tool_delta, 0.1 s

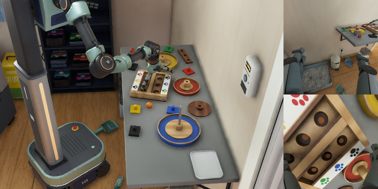R 90 1178 1575, 17 98 12, 79 -21 57, 126, tips 0 -102 125, 12 99 131, -12 100 130. L -333 1075 2239, 93 34 -17, -21 8 -98, 126, tips 0 75 145, 12 -74 147, -12 -74 147. Base. Camera 1213, 0 63 78, 100 0 0

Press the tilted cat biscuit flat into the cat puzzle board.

R499502493499500500500t500500500i500503497m500502498 L500500500500500500500 B500500500
